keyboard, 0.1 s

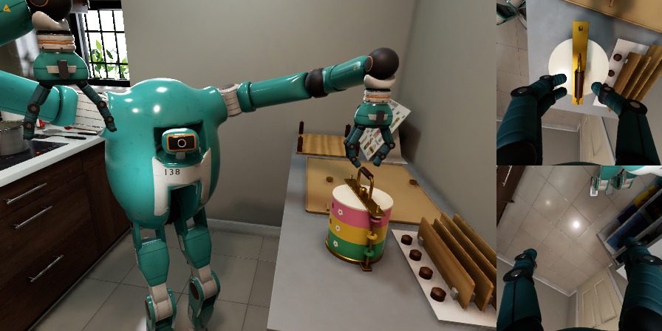R -356 162 609, 0 100 0, 82 0 57, 126, tips 0 -75 146, 12 74 147, -12 74 147. L 311 261 733, 1 100 -3, 100 -1 1, 36, tips 0 27 145, 12 -26 147, -12 -26 147. Base. Camera 519, 1 36 93, 100 -3 0

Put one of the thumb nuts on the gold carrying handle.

L> r2
